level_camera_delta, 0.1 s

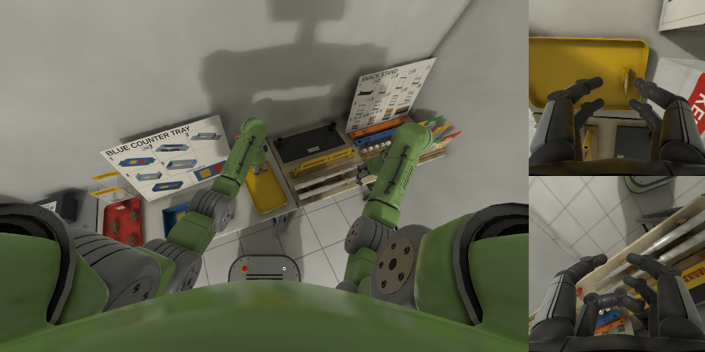R 399 659 331, 0 100 0, -96 0 26, 26, tips 18 -21 146, 18 22 146, -18 17 145, -18 22 97. L -35 748 445, 0 100 0, -39 0 92, 42, tips 18 30 147, 18 -27 147, -18 -27 147, -18 27 147. Base. Head 0 62. Camera 819, 0 88 47, 100 0 0

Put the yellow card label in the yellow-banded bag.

R500500500500500500501t500500500i500499501m501499499r500500500 L500502503500500500496t500496500i500503500m500504500r500496500 B500500500
